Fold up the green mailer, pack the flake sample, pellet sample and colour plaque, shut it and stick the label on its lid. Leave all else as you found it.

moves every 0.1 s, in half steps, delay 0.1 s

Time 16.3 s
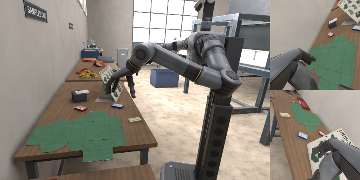C516 R496584645500600500433500425077t517500624i528594625m506594624r483594621e595513659 L487558433498600501588502453096t517513622i529395624m506392624r482393621e593538414

B502500569
B502500563
L500498502 B502500557
B502500550
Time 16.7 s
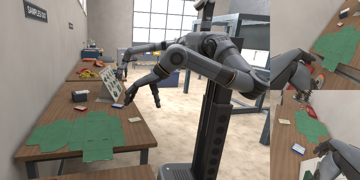C516 R471584612500600500453500412077t517500624i528594625m506594624r483594621e562513649 L512558404498600500597502475096t517513622i529395624m506392624r482393621e622538410

B502500542
R502500502 L500500502 B501500534
L500500502500502500500 B501500525
L500498502 B501500515
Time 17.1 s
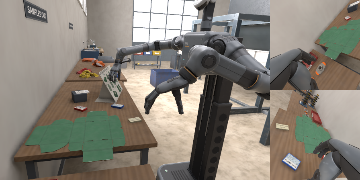C516 R462584593500600500464500407077t517500624i528594625m506594624r483594621e549513642 L528558391498600500599502487096t517513622i529395624m506392624r482393621e635538411

R501500504 L497498503
hold
hold
hold
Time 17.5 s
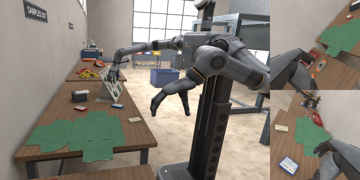C516 R461584591500600500466500406077t517500624i528594625m506594624r483594621e548513641 L530558390498600500599502488096t517513622i529395624m506392624r482393621e636538411

hold
hold
hold
hold
